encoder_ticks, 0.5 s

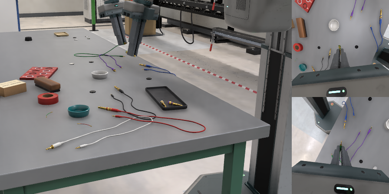R joints 82 60 -86 111 -78 86 -68, 499 -294 79, -21 22 -95, 87 48 -8, 7. L joints 96 28 -98 121 -100 80 37, 533 60 110, 20 -5 -98, -83 -54 -14, 5. Torso joints 705. Base. Camera 822 1342 387, -24 -92 -32, -97 25 1
2978,2727,1074,3313,1166,3029,1277,7,3141,2363,932,3427,910,2962,2470,5,705,0,0,2048

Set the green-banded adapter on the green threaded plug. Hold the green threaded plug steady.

2983,2677,1083,3126,1375,3081,1539,0,3194,2168,906,3312,815,2914,2024,0,706,0,0,2048
